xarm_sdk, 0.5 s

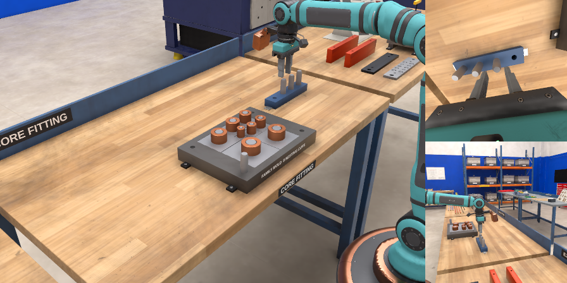R 686 -115 976, 0 0 -100, 1 100 0, 36. Camera -150 1231 1619, 57 -64 -51, -75 -66 -2
arm.set_servo_cartesian([685.8, -114.7, 976.3, -179.9, 0.0, 179.4])
arm.set_gripper_position(279)

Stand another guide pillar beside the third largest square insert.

arm.set_servo_cartesian([686.4, -114.3, 956.6, -179.8, 0.0, 179.4])
